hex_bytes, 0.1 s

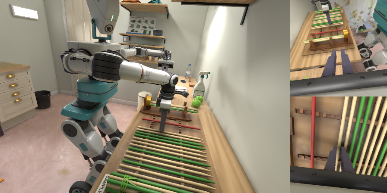R 123 409 603, 0 100 0, -21 0 -98, 14. L 166 250 1081, -18 58 -80, -97 0 22, 16. Base. Camera 467, 3 38 93, 100 -8 0

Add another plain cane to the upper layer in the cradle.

83B7FA844800800800E4C800800800800800800DFF800800800
